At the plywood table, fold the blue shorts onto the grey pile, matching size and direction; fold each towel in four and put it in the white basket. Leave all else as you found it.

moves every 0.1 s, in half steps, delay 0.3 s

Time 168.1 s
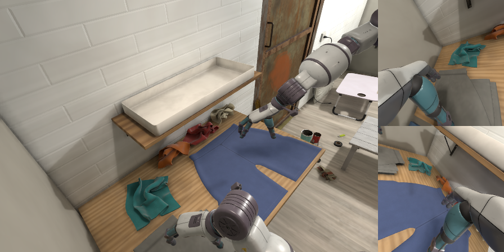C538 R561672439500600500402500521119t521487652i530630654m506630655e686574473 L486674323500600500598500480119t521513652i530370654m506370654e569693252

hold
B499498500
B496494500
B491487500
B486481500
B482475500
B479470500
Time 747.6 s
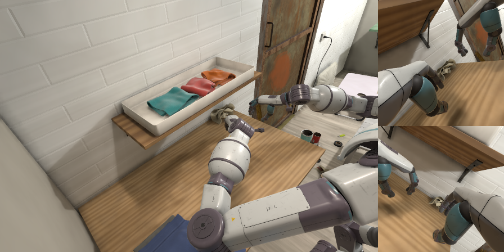C538 R576685494470594517427466559055t521521653i530595655m506596655e721680483 L536694470496594535516535408038t521472653i530414654m506413654e498661320

L481510566498504500500t500496500i500504500m500505500
L483510567498504500500t500496500i500505500m500505500
L481510564498504500500t500496500i500505500m500504500
L483508563496504500500t500496500i500505500m500504500
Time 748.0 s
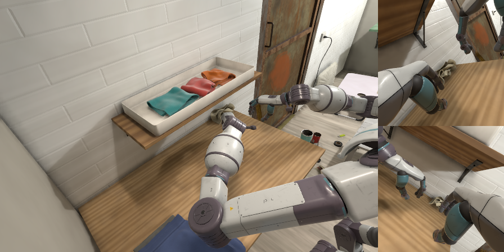C538 R576685494470594517427466559055t521521653i530595655m506596655e721680483 L533698484496594535510535407025t522465653i529419654m506421655e499663332

L484508559t500496500i500505500m500503500
L484506557498502500500t500495500i500505500m500503500
L484508553498502500500t500495500e507492551
L487506549498502500500t500497499i500502499m500502499
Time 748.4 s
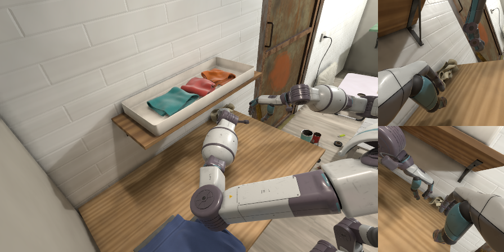C538 R576685494470594517427466559055t521521653i530595655m506596655e721680483 L529700498497594533507533406015t522461653i529425655m506426655e500664344

L493504531t500490497i500507498m500504499
Lt500499500i501500500m500501500
Lt500495499i500503500m500501500
Lt501492497i500505498m500503498
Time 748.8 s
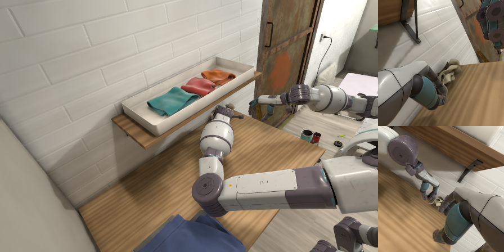C538 R576685494470594517427466559055t521521653i530595655m506596655e721680483 L526702510498595531506531405005t522455653i529430654m506430654e502663357

Lt500502501i500498501m500499501
Lm500498501
L498502504
L497504510498502502500
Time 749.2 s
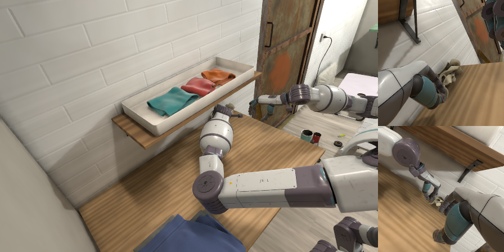C538 R576685494470594517427466559055t521521653i530595655m506596655e721680483 L526702510498595531506531405000t522450652i530433654m506432654e502663356

L496504516496504502500
L496504520494504499500
L494506521494502499500
L496506522494502499500
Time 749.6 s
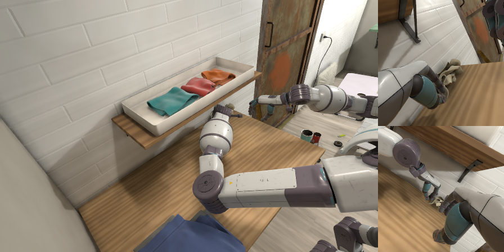C538 R576685494470594517427466559055t521521653i530595655m506596655e721680483 L525702511498595530505531405003t522453653i530430655m506430655e502663357

L494506519494502499500
L496508520494502499500
L498514516496502500500
L499516512496502500500
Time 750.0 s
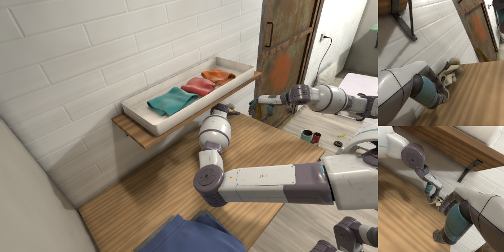C538 R576685494470594517427466559055t521521653i530595655m506596655e721680483 L524703515499596526503526404003t522454653i530430655m506430655e503661363

L499518508496500502500
L501516508496500502500
L501512506
hold
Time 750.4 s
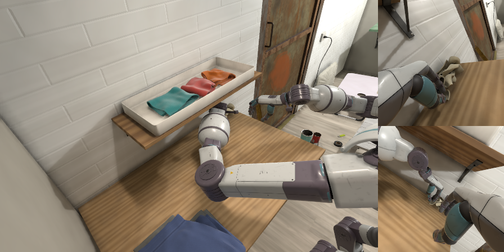C538 R576685494470594517427466559055t521521653i530595655m506596655e721680483 L524706518500597523502523403003t522454653i530430655m506430655e505660367

hold
hold
L500502500
L500504500
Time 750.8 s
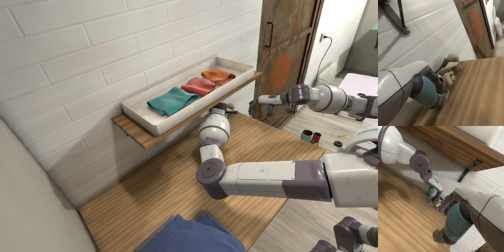C538 R576685494470594517427466559055t521521653i530595655m506596655e721680483 L524708519499598521501521402003t522454653i530430655m506430655e506661369

L500504500
L500504500
L500504500
L500504500
hold
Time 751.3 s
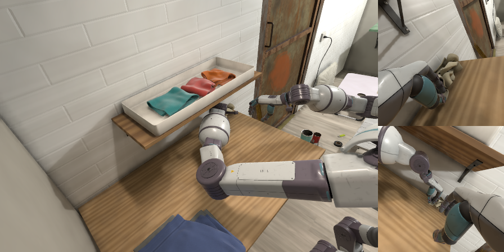C538 R576685494470594517427466559055t521521653i530595655m506596655e721680483 L524709519499598521502521402003t522454653i530430655m506430655e506661369

L500504500
L501504494
L502504484
L500504476t500501500
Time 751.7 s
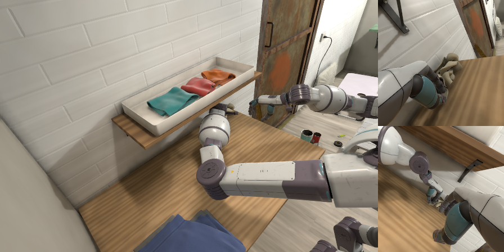C538 R576685494470594517427466559055t521521653i530595655m506596655e721680483 L524710519499598521502521402003t522454653i530430655m506430655e506662369

L501504472
L503504472t499503501
L501504474
L501504474t499504501
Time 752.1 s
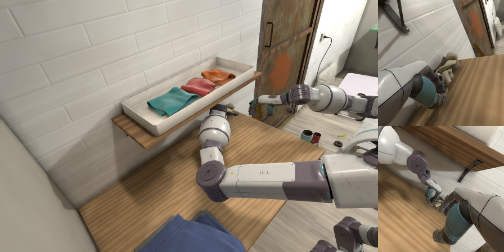C538 R576685494470594517427466559055t521521653i530595655m506596655e721680483 L524710517499598521502521402002t522452653i530430655m506430655e505662367

L501506474t499505501
L501506474
L501506474
L501504474t500506502
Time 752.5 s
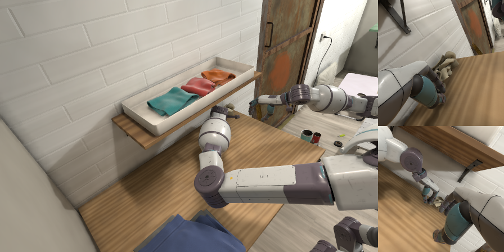C538 R576685494470594517427466559055t521521653i530595655m506596655e721680483 L524710511499598521502521402002t521452653i530430655m506430655e503662361

L501504474t500507502
L501506472
L501506472
L501506472t500507502
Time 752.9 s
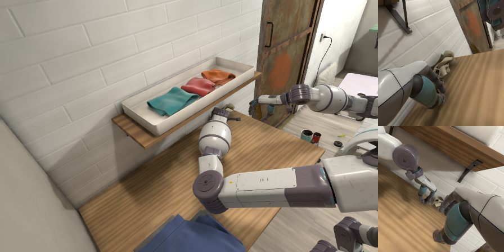C538 R576685494470594517427466559055t521521653i530595655m506596655e721680483 L525710506499598521502521402001t521452653i530430655m506430655e502663356

L501506474
L501506474
L501506474t500508501
L501506472
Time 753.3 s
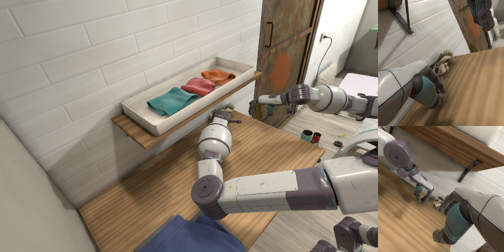C538 R576685494470594517427466559055t521521653i530595655m506596655e721680483 L525710500499598521502521402003t521453653i530430655m506430655e501663351

L503506472
L501506474
L501506474
L501506474
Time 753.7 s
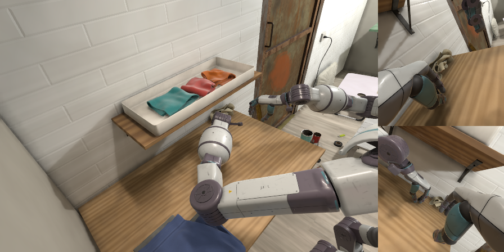C538 R576685494470594517427466559055t521521653i530595655m506596655e721680483 L525710495499598521502521402005t521455653i530430655m506430655e500662346

L501506472t500505502
L500506478
hold
Lt499505501
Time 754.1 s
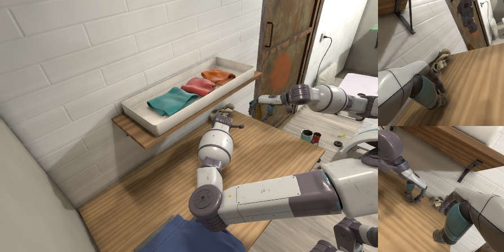C538 R576685494470594517427466559055t521521653i530595655m506596655e721680483 L526710489499598521502521402005t521455653i530430655m506430655e499662341

L500506500
hold
R502500500 L500502504
R506500503 L499494514
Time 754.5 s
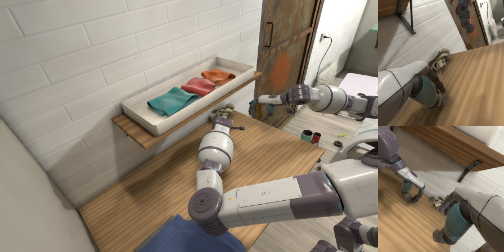C538 R576685494470594517427466559055t521521653i530595655m506596655e721680483 L526710487499598521502521402004t521455653i530430655m506430655e498661338

R510500505 L500488524498498500500
R510500505 L499484530498496502500t500499500
R510500503 L496486534499494506500t500496499
R512500503e514490501 L496490536499490510500
R512500503 L498496538499488514500t500497499
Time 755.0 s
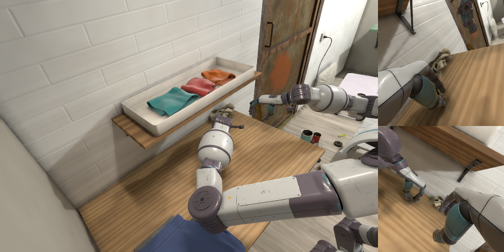C538 R577685495470594517427466559055t521521653i530595655m506596655e723680483 L525709489499598520502520402009t521459654i530430655m506430655e498661341

R514500503 L496498540498486516500
R514502503 L496498542498486516500
R512500503 L496496542500486516500
R512500505 L498496542498488516500e516502554
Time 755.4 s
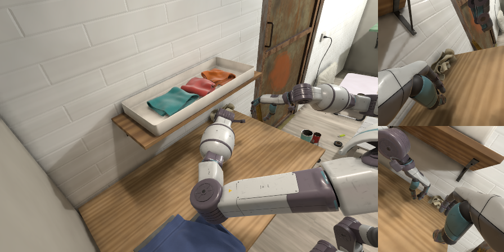C538 R580685495470594517427466559055t521521653i530595655m506596655e725679483 L524706496492598519507520402005t521455653i530430655m506430655e500663349

R514500505 L500500542494492517500e516494560
R514500505 L504500543492496517500
R514502503 L504502543490498515500
R512500503502500498500 L502500538492498515500
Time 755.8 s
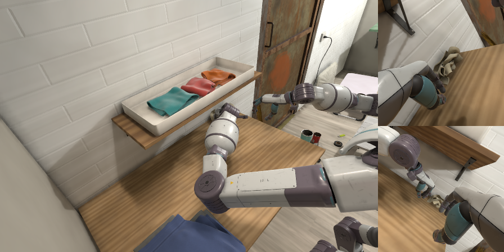C538 R582685496470594517427466559055t521521653i530595655m506596655e728678483 L523706505480597517514520403004t521455653i530430655m506430655e504665360

R510500503 L500500536492498515500
R510500503500500500500 L501506530495498510500
R510500503 L499516526497500506500
R508500503 L498518516
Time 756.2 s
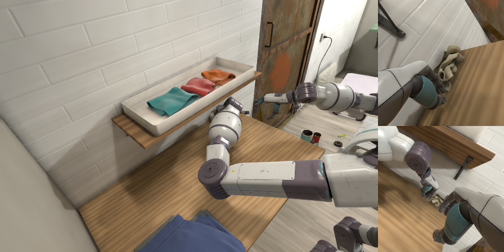C538 R585685497470594517427466559055t521521653i530595655m506596655e731677483 L523706513469595510515515402004t521455653i530430655m506430655e508663372

R504500500
L498502500
hold
hold
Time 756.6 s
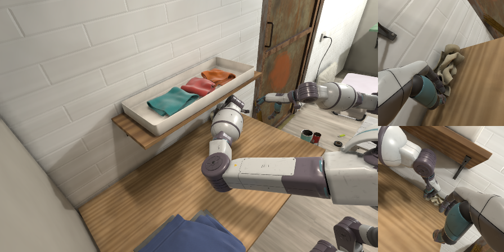C538 R587685498470594517427466559055t521521653i530595655m506596655e734676482 L523708518464593507514513402004t521455653i530430655m506430655e511663378

L500502500
hold
L500504500
hold
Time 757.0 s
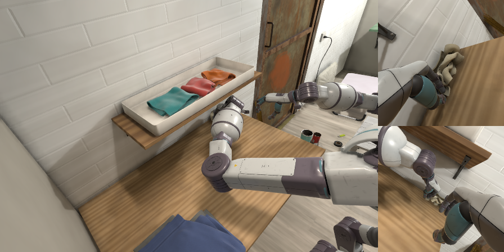C538 R587685498470594517427466559055t521521653i530595655m506596655e734676482 L522709518464593508514513402004t521455653i530430655m506430655e511664378

L500504500
L500504500
hold
hold
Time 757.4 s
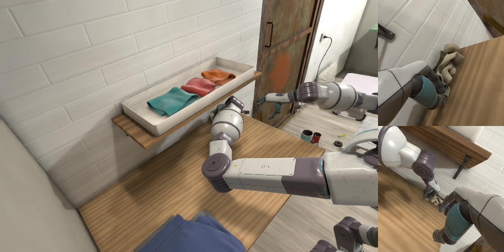C538 R587685498470594517427466559055t521521653i530595655m506596655e734676482 L523709518464593508514514402004t521455653i530430655m506430655e511664378

L498504496
L499504488i500500499
L500504480
L500504476
L502504476
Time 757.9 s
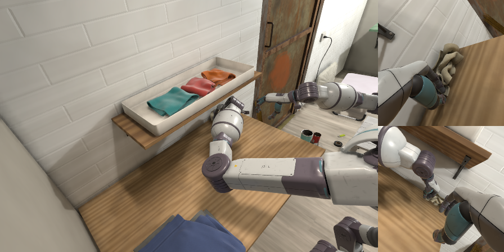C538 R587685498470594517427466559055t521521653i530595655m506596655e734676482 L523710518464593508514514402005t521455653i530430655m506430655e511664378

L502504478
L502504478
L500504478
L500504478t501501501i500501501
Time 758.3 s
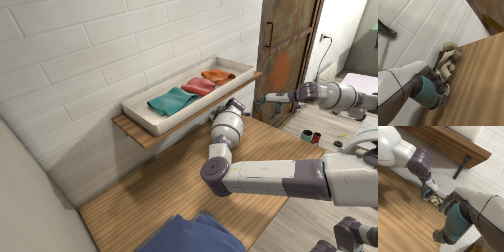C538 R587685498470594517427466559055t521521653i530595655m506596655e734676482 L523710514464593508514514402004t521454653i530430654m506430655e509665374

L500504476
L500504482
L501506490
hold
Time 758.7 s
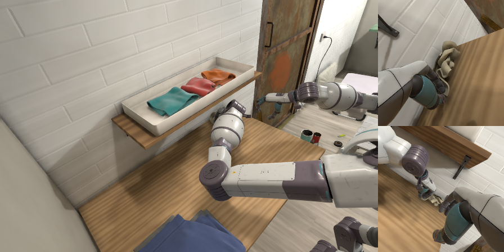C538 R587685498470594517427466559055t521521653i530595655m506596655e734676482 L523710509464593508514514402004t521454653i530429654m506430655e508665370

Li500502499
hold
L500506500494500499500t500502500
L500506502488500497500
L500504504482500496500
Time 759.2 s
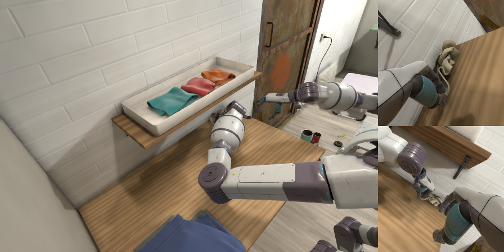C538 R587685498470594517427466559055t521521653i530595655m506596655e734676482 L523710507464593508514514402003t521453653i530430655m506430655e507665368

L502504502482500498500
L502506502486500499500t500499500
Li500500499
L501506494
